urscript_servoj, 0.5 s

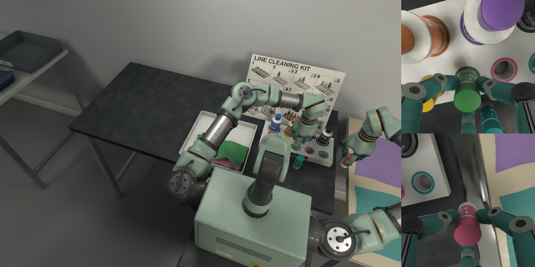R joints 111 58 -99 111 -119 115 -33, 457 -322 112, 6 -3 -100, -69 -72 -2, 24, tips 0 -21 145, 17 9 146, -18 9 146. L joints 109 -9 -108 70 -96 89 -26, 516 -131 72, 10 -4 -99, 27 -96 6, 24, tips 0 19 145, 18 -10 146, -18 -10 146. Torso joints 241. Base. Camera -291 33 946, 61 22 -76, 35 -94 0
servoj([1.9451, 1.0196, -1.7299, 1.9330, -2.0694, 2.0025, -0.5677]) # right
rq_move(212) # right
set_thumb([0.000, -0.021, 0.145]) # right
set_index([0.017, 0.009, 0.146]) # right
set_middle([-0.018, 0.009, 0.146]) # right
servoj([1.8976, -0.1495, -1.8773, 1.2141, -1.6799, 1.5535, -0.4576]) # left
rq_move(213) # left
set_thumb([0.000, 0.019, 0.145]) # left
set_index([0.018, -0.010, 0.146]) # left
set_middle([-0.018, -0.010, 0.146]) # left
set_torso([0.241])
set_base([0.000, 0.000, 0.0000])

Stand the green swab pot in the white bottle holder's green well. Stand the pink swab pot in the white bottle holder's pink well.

rq_move(239) # right
set_thumb([-0.001, -0.007, 0.139]) # right
set_index([0.005, 0.001, 0.139]) # right
set_middle([-0.004, -0.002, 0.138]) # right
servoj([1.8706, -0.1497, -1.8876, 1.2263, -1.6956, 1.5273, -0.4319]) # left
rq_move(239) # left
set_thumb([0.000, 0.003, 0.138]) # left
set_index([-0.005, 0.001, 0.132]) # left
set_middle([0.005, 0.002, 0.132]) # left
set_base([0.000, 0.000, 0.0001])
